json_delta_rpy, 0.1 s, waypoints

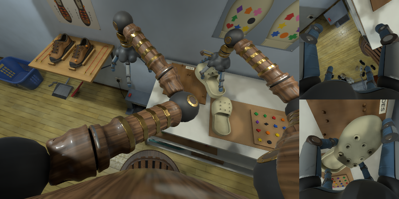R 691 -389 158, 0 0 -100, 33 -94 0, 92, tips 0 -55 178, 124 0 173, 0 56 178, -126 0 173. L 634 126 257, 0 0 -100, 0 -100 0, 195, tips 0 110 179, 110 0 179, 0 -110 179, -110 0 179. Base. Camera 103 -2 856, 48 2 -88, 4 -100 0

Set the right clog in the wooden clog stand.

{"right": {"position": {"x": 17.8, "y": 12.7, "z": -7.3}, "rotation": {"roll": 0.1, "pitch": -0.4, "yaw": -9.0}, "grip": 0.40, "thumb": {"thumb_x": 0.0, "thumb_y": 33.0, "thumb_z": -12.7}, "index": {"index_x": -2.9, "index_y": 0.0, "index_z": 1.6}, "middle": {"middle_x": 1.4, "middle_y": -46.0, "middle_z": -20.0}, "ring": {"ring_x": -3.3, "ring_y": 0.0, "ring_z": -2.2}}, "left": {"position": {"x": -0.1, "y": -0.1, "z": 0.4}, "rotation": {"roll": 0.1, "pitch": 0.0, "yaw": 0.1}}}
